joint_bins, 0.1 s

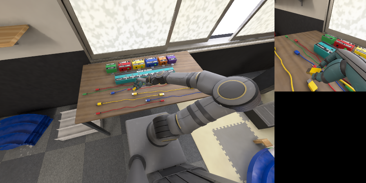R joints 96 38 85 138 26 26 -49, 374 77 75, -21 56 -80, 93 37 1, 4, tips 12 29 106, 13 53 107, 5 38 53. Torso joints 468. Base. Camera 7 143 626, 52 -11 -85, -21 -98 0

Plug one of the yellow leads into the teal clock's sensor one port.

123 118 139 127 124 126 129 0 128 128 128 128 128 128 128 128 128 128 128 128 128
